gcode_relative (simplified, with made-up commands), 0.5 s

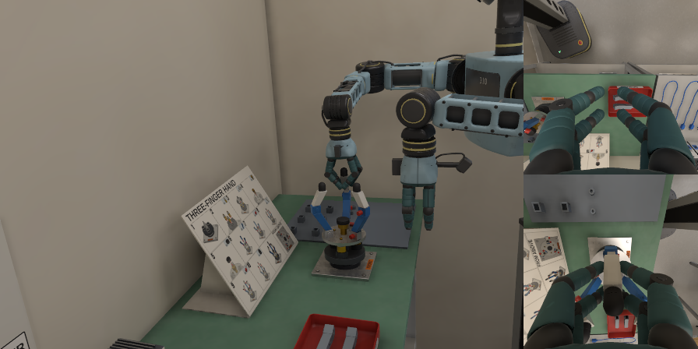R 469 -60 232, -2 3 -100, -94 35 3, 15, tips 19 -14 130, 19 17 131, -19 5 127, -19 -7 127. L 384 360 290, 0 0 -100, 35 94 0, 16, tips 19 16 131, 19 -16 131, -19 -17 131, -19 17 131. Base. Camera 645 1218 674, 4 -96 -29, -100 -1 -10

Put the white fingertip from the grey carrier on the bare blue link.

T1 G91 G1 X-0.2 Y-0.2 Z-11.7 A0.0 B0.0 C0.0 S0.1
T1 M100 (thumb) 0.0 -0.8 1.0
T1 M100 (index) 0.0 -1.1 0.0
